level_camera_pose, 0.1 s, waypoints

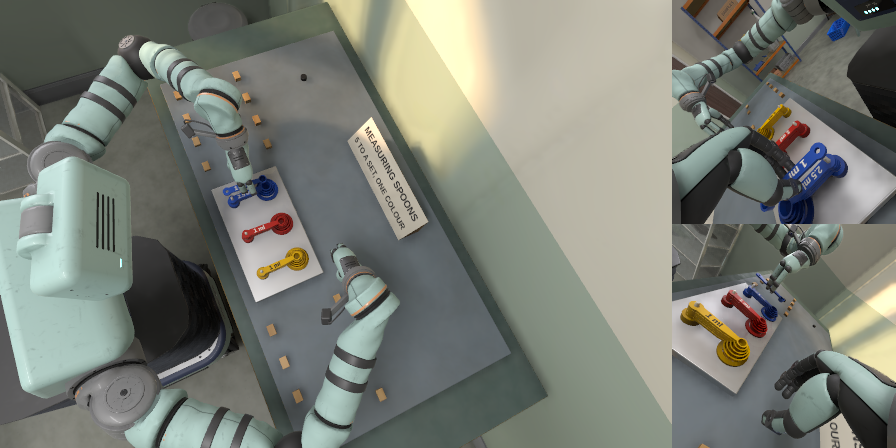R 69 801 148, -1 100 2, -26 -2 97, 25, tips 13 20 104, 18 58 105, 3 58 105. L -148 801 337, -1 100 0, -42 -1 91, 9, tips 12 -29 105, 17 -50 105, 3 -51 105. Base. Camera 898, 7 95 29, 100 -8 0
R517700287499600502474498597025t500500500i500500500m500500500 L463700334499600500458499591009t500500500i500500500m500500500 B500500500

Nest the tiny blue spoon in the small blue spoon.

R524700284499600501470498595026i500499500 L464701334500600500459500591000t502486495i500510496m500504498
